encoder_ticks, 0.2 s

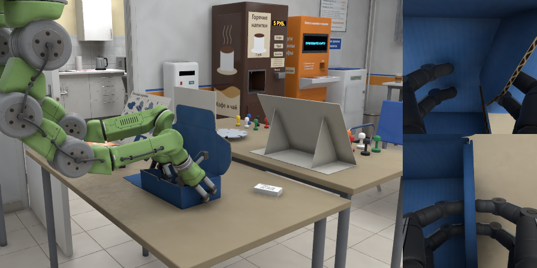R joints -1 -25 58 62 159 71 -108, 576 -191 20, 56 0 -83, 0 -100 0, 6, tips 18 -10 126, 18 12 126, -18 12 128, -18 -10 127. L joints -21 21 15 64 137 122 70, 552 17 11, 4 0 -100, 0 100 0, 40, tips 19 28 133, 18 -28 134, -18 -26 132, -18 27 132. Torso joints 709. Base. Camera -209 -1155 510, 61 76 -22, 78 -62 0
2036,1760,2707,2752,3863,2858,814,6,18,-10,126,18,12,126,-18,12,128,-18,-10,127,1803,2293,2217,2773,3608,3431,2840,40,19,28,133,18,-28,134,-18,-26,132,-18,27,132,709,0,0,2048

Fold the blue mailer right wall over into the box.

2037,1789,2690,2715,3862,2871,810,0,19,1,121,18,-7,116,-18,-7,116,-18,8,115,1770,2327,2192,2758,3629,3360,2912,31,19,18,128,18,-25,132,-18,-15,127,-18,15,127,709,0,0,2048
